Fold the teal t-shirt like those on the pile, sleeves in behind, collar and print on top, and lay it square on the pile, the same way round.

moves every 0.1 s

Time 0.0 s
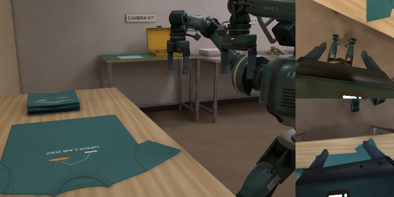C514 R529552574501600501543500410110e574507634 L570542496500600500458500591110e623501444

hold
B501499500
B502495499
B504491497
B506486496
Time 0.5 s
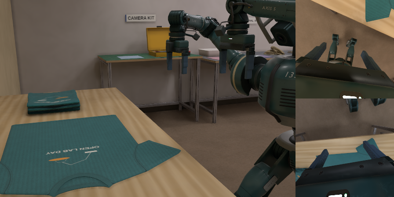C514 R528552576500600501542500409110e572507636 L569542498500600500458500591110e621501445

B508482495
B510478494
B512475493
B514471492
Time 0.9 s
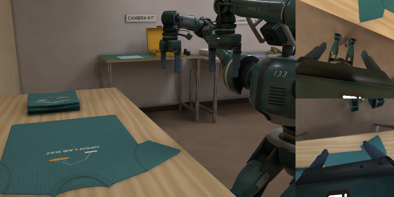C514 R521552585500600501541500409110e566507644 L560542506500600500460500592110e611501453

B515468492
B515466491
B516465490
B517464490
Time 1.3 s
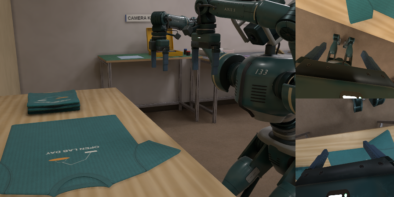C514 R510552599501600500538500408110e557507656 L547542519500600500462500593110e596501464

B517463490
B517463490
B516464490
B516465491
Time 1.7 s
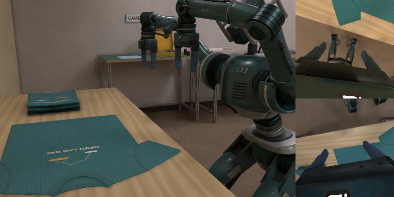C514 R498552615501600500535500406110e547507671 L532542533500600500465500594110e580501477

B515466491
B514469491
B513472492
B512475493
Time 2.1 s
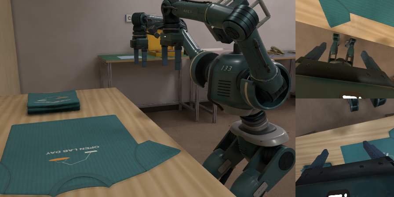C514 R488552629501600500533500405110e538507683 L520542546500600500468500595110e567501489

B511478494
B509481495
B506486496
B504491498
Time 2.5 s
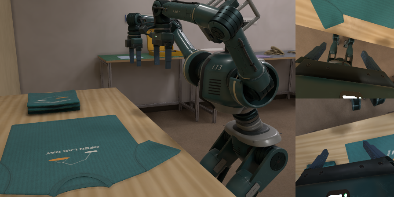C514 R482553637501600500531500405110e534507691 L513542554500600500469500595110e559501496

B502495499
hold
hold
hold
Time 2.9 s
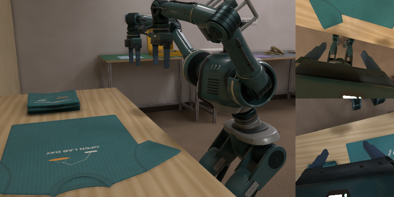C514 R481552638501600500531500405110e533507692 L512542555500600500469500595110e558501497

hold
hold
hold
R500500501500501500500
R498499504499503500500
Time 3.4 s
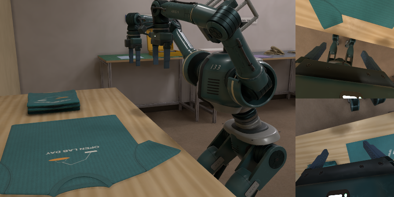C514 R481552638501600500530500405110e533507692 L512542555500600500469500595110e558501497

R497499509498505501500
R495499513497507501500
R494498518496510501500e509507511
R493499522495513501500e511508512
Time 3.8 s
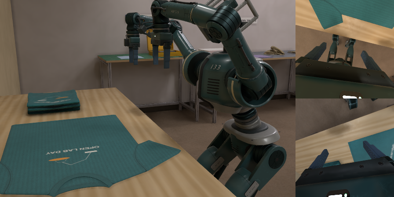C514 R479552644499600496520496402110e535510696 L512542555500600500469500595110e558501497

R492500525494515501500e511512515
R492502528493516501500e511516517
R492504531492518500500e511519518
R491507532491519499500e510523518
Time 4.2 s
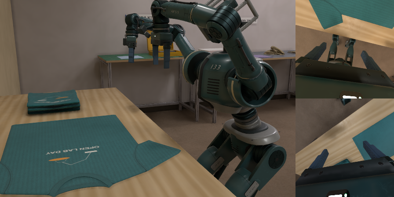C514 R476553656496599486495485401110e540517703 L512542555500600500469500595110e558501497

R491512532490520498500e509526518
R491517531490520497500e507529517
R491521528489520496500e504531515
R491525524489519494500e501534513
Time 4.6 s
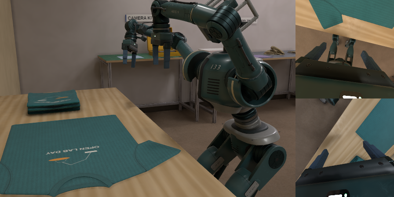C514 R472560670493596471465471411110e543530711 L512542555500600500469500595110e558501497

R489529519489518493500e497538511
R488533512489517492500e493539508
R486535504489515490500e489537504
R484536496491513489500e481534499
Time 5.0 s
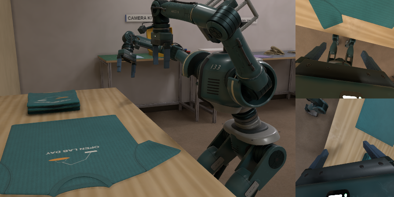C514 R467574676495590456439463430110e540547714 L512542555500600500469500595110e558501497

R483536487492511489500e478532495
R483534480494509489500e475530491 Le500500501
R482531474496508488500e471527488
R480526467498506489500e468520484
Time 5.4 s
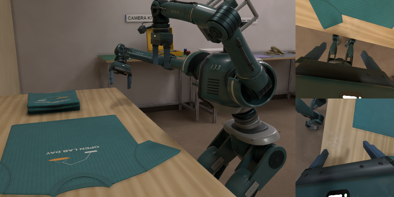C514 R460589667504585448424469444110e529560711 L512542556500600500469500595110e558501497

R481523463501504490500e467512481
R481516462504503492500e467507478
R482512462506503493500e467502476
R483508464508503494500e469495475
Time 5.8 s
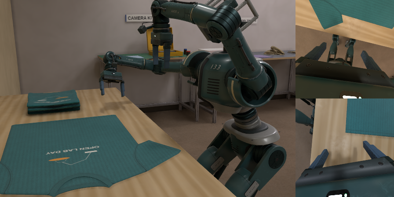C514 R451597651513586451417483447110e514564701 L512542555500600500469500595110e558501497

R484503466509503496500e472491475
R485499468511503498500e475487475
R486496472512503499500e476483475
R486492475512504501500e480480474
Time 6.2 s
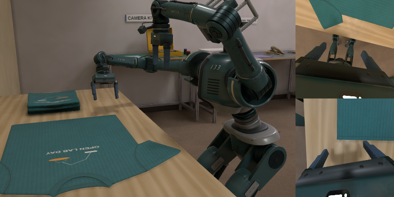C514 R444597637515593466414495449110e502558689 L512542555500600500469500595110e558501497

R487491477513505502500e483479475
R488490480513507503500e485479476
R490489482512507503500e489478478
R491489485511507504500e492479480
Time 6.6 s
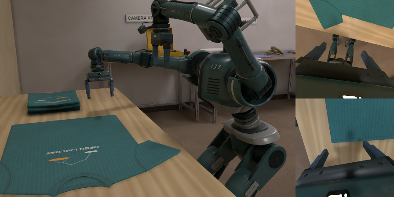C514 R439593628510598483410502457110e495549679 L512542555500600500469500595110e558501497

R492489487510507504500e495480482
R493490490508507504500e496484485
R495491493507506504500e497487488
R496493495506504503500e498490490
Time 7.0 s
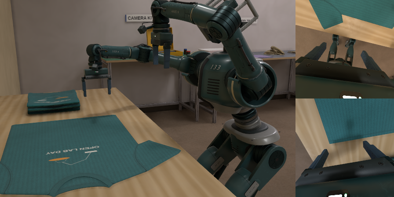C514 R436588624503600496406501466110e493542672 L512542555500600500469500595110e558501497

R497495496504503503500e499491493
R498497498
hold
R500499500500500500500
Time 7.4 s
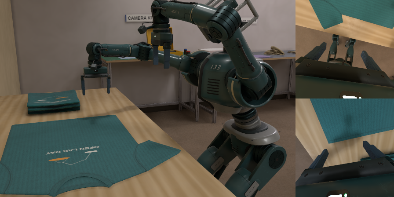C514 R435587623500600500405500469110e493539670 L512542555500600500469500595110e558501497

hold
hold
R499502500500500500496 L493507482500507500496
R499503500500500500493 L486514464500513500493
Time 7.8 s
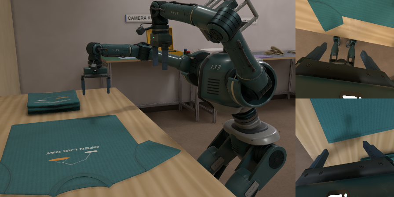C514 R435587623500600500405500469104e493539670 L510544550500600500476500597103e558503495

R498504498 L483518457500515500500
R498505499500500500497 L485517460500516500497
R498505500 L485517462500516500500
R498505500500500500496 L485517462499515500496e502516483
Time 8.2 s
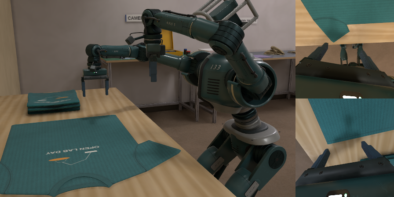C514 R434589622500600500405500469096e493540669 L503552532500600501500499600096e557512484

R498505499 L486518463499515500500e503514485
R499505500500500500497 L486518465500516500497
R499506500 L487518466500516500500
R498506500500500500496 L487518467499515500496
